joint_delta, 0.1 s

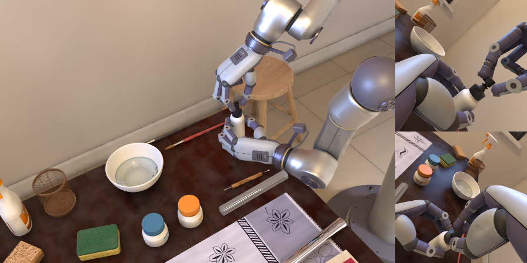R joints -42 57 75 -44 33 43, 586 179 172, -2 -2 -100, 88 47 -3, 16, tips 17 35 137, 24 68 138, 5 68 138, -11 31 88. L joints 16 51 127 -43 -75 70, 589 181 104, 40 -91 -10, -92 -40 0, 29, tips 16 -26 136, 24 -71 138, 5 -72 138, -14 -71 133. Camera 531 990 901, 14 -69 -71, -99 -12 -7

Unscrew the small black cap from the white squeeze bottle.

R479515503383580753501t500499500i501501500m500500500r500500500 L500500500500500500485t501468489i499519494m500508497r500508497
